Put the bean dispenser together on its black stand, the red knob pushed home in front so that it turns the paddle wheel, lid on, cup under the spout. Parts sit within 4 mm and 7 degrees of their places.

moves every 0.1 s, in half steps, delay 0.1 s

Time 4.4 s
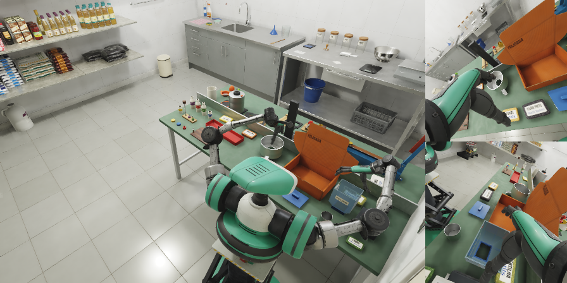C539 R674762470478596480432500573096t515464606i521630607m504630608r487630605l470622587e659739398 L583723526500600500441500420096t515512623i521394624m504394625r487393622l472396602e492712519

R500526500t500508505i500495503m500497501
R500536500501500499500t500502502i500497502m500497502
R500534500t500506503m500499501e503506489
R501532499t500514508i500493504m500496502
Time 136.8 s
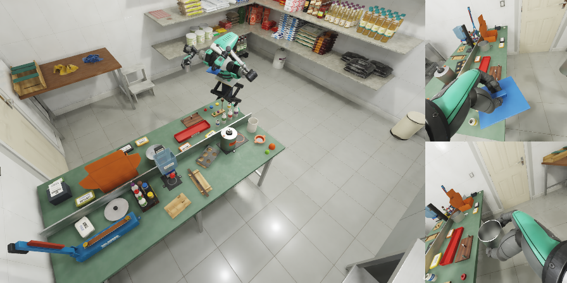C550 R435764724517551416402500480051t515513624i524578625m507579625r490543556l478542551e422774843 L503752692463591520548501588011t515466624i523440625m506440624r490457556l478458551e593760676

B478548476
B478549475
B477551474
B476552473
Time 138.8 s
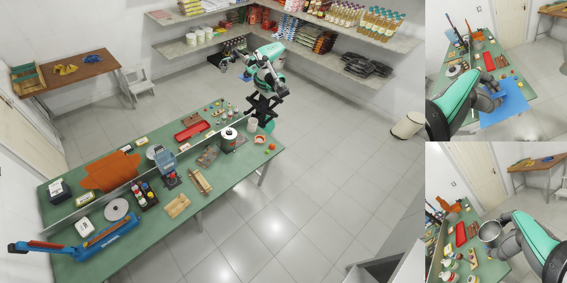C550 R529764718482551416402500520051t515513624i524578625m507579625r490543556l478542551e564774832 L579751662474591533579501561011t515466624i524440624m506440624r490457556l478458551e655760611

B477550474
B478549474
B478548475
B479547476
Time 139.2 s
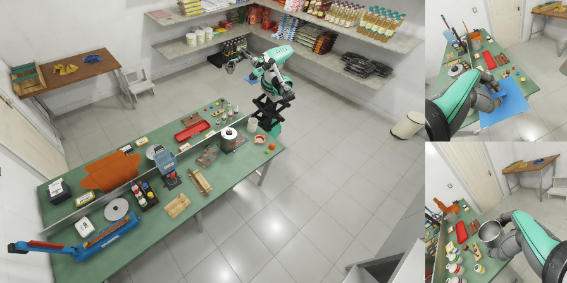C550 R546764712476551418404500528051t515513624i524578625m507579625r490543556l478542551e590774823 L592752652476591535583501555011t515466624i524440624m506440624r490457556l478458551e664760596

B479545477
B480543478
B481542479
B482540480
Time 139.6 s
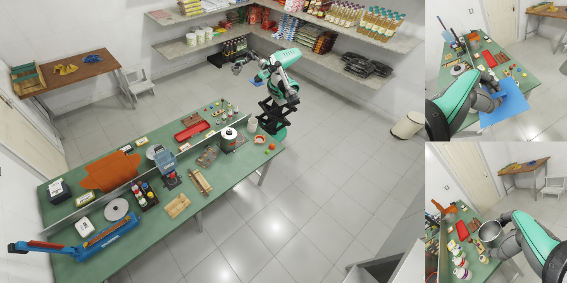C550 R561764706471551419406500534051t515513624i524578625m507579625r490543556l478542551e613774814 L602752643479591536587501549011t515466624i524440624m506440624r490457556l478458551e670760582

B483538481
B483536482
B484534482
B485531483
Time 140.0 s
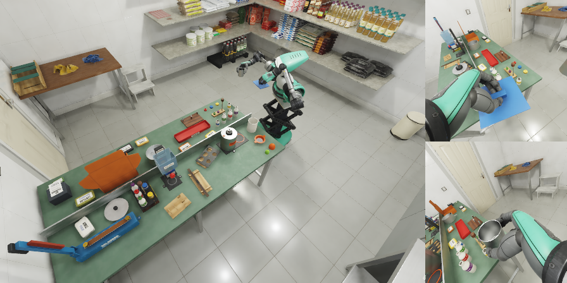C550 R573764700466551421408500540051t515513624i524578625m507579625r490543556l478542551e631774805 L611752635481591537590501544011t515466624i524440624m506440624r490457556l478458551e675760570

B487529485
B488527487
B489524488
B490521489
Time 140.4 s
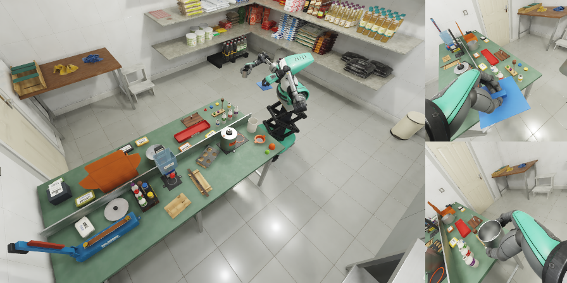C550 R582764695463551423410500544051t515513624i524578625m507579625r490543556l478542551e645774797 L617752629483591538592501540011t515466624i524440624m506440624r490457556l478458551e678760561

B491519490
B492517491
B493514492
Lt501480493i498510497 B494512494
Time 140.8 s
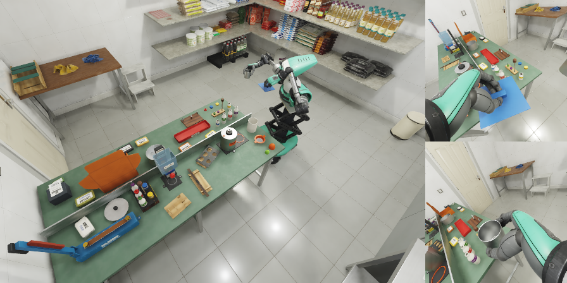C550 R587764692460551424411500546051t515513624i524578625m507579625r490543556l478542551e654774791 L620752625484591539593501538011t515466624i524440624m506440624r490457556l478458551e680760554

B496509496
B497506497
B498503498
Lt502482493m500509496
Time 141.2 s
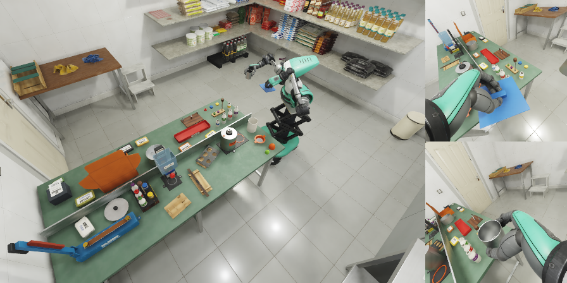C550 R590764691459551424412500547051t515513624i524578625m507579625r490543556l478542551e659774789 L622752623484591539593501537011t514466624i524441625m506440624r490457556l478458551e681760551

B499503499
Lt502483494i498509497 B499506497
B498509495
B497512493
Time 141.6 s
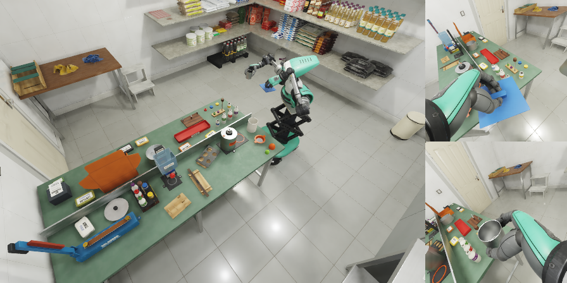C550 R591764691459551425412500548051t515513624i524578625m507579625r490543556l478542551e660774788 L622752622484591539593501536011t514466624i523441625m506440624r490457556l478458551e681760550

B495515491
B494518489
B494521488
B493525486
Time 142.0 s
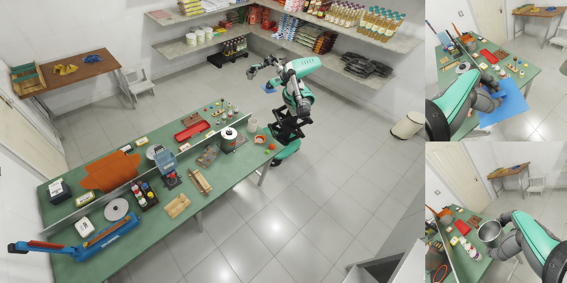C550 R594764688457551426414500550051t515513624i524578625m507579625r490543556l478542551e666774783 L624752619486591539594501533011t514466624i523441625m506440624r490457556l478458551e681760545

B492528484
B492530483
B491533481
B490536480
